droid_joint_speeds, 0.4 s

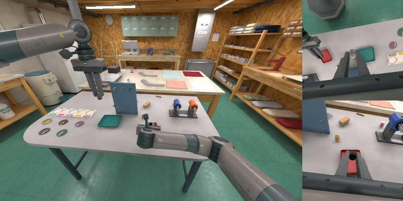R joints 61 8 -82 113 5 -105 -97, 644 70 81, 85 1 -53, 2 -100 0, 21. L joints 126 50 -103 98 -65 102 -133, 564 328 347, 0 0 -100, 1 100 0, 21. Torso joints 659. Base. Camera 145 12 587, 84 10 -53, 11 -99 0

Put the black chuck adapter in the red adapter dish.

[-0.05, 0.02, -0.05, -0.09, -0.05, 0.12, 0.02, 1.00, 0.00, 0.00, 0.00, 0.00, 0.00, 0.00, 0.00, 1.00, 0.000, 0.000, 0.000, 0.000]
